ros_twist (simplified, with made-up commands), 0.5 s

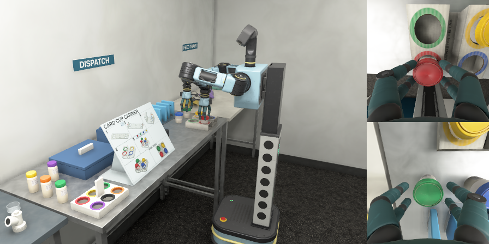R 528 -174 920, 0 0 -100, 2 100 0, 71, tips 19 -44 131, 19 43 131, -19 44 131, -19 -44 131. L 330 7 933, 0 0 -100, -3 -100 0, 40, tips 19 28 130, 19 -28 130, -19 -31 131, -19 32 131. Base. Camera -246 1768 1530, 36 -87 -32, -92 -38 0

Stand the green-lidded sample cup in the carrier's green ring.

right_twist: {linear: {x: 0.000, y: 0.000, z: 0.000}, angular: {x: 0.00, y: 0.00, z: 0.00}}
right_gripper: {position: 0.071}
right_thumb: {thumb_x: 0.000, thumb_y: 0.000, thumb_z: 0.000}
right_index: {index_x: 0.000, index_y: 0.000, index_z: 0.000}
right_middle: {middle_x: 0.000, middle_y: 0.000, middle_z: 0.000}
right_ring: {ring_x: 0.000, ring_y: 0.000, ring_z: 0.000}
left_twist: {linear: {x: 0.000, y: -0.001, z: -0.015}, angular: {x: 0.00, y: 0.00, z: 0.00}}
left_gripper: {position: 0.025}
left_thumb: {thumb_x: 0.000, thumb_y: 0.000, thumb_z: 0.000}
left_index: {index_x: 0.000, index_y: 0.000, index_z: 0.000}
left_middle: {middle_x: 0.000, middle_y: 0.000, middle_z: 0.000}
left_ring: {ring_x: 0.000, ring_y: 0.000, ring_z: 0.000}
cmd_vel: {linear: {x: 0.000, y: 0.000}, angular: {z: 0.000}}
